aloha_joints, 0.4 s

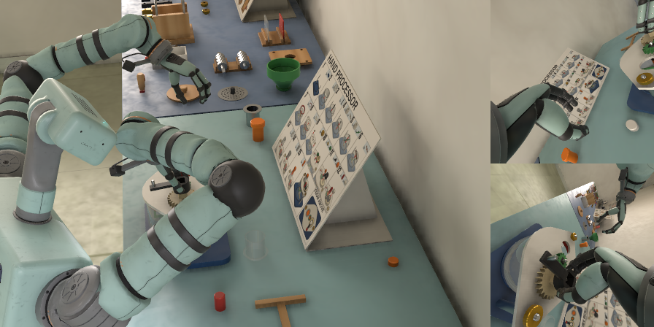R joints 142 51 -79 124 109 -86 74, 438 28 169, 30 -23 -93, 57 82 -1, 29, tips 12 15 104, 20 58 105, 5 56 106. L joints 108 91 -65 90 149 -71 -10, 604 264 206, 14 -21 -97, -55 79 -26, 38, tips 13 -14 104, 20 -64 105, 5 -65 105. Torso joints 94. Base. Camera -145 -1189 1082, 43 72 -55, 84 -54 -4
[1.886, 1.581, -1.138, 1.578, 2.604, -1.236, -0.181, 0.47, 0.013, -0.014, 0.104, 0.020, -0.064, 0.105, 0.005, -0.065, 0.105, 2.477, 0.885, -1.379, 2.169, 1.898, -1.504, 1.298, 0.36, 0.012, 0.015, 0.104, 0.020, 0.058, 0.105, 0.005, 0.056, 0.106, 0.094, 0.000, 0.000, 0.000]

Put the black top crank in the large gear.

[1.886, 1.581, -1.138, 1.577, 2.604, -1.237, -0.182, 0.47, 0.014, -0.014, 0.104, 0.020, -0.064, 0.105, 0.005, -0.065, 0.106, 2.476, 0.875, -1.396, 2.181, 1.875, -1.509, 1.336, 0.18, 0.014, 0.029, 0.102, 0.019, 0.050, 0.103, 0.005, 0.049, 0.103, 0.094, 0.000, 0.000, 0.000]
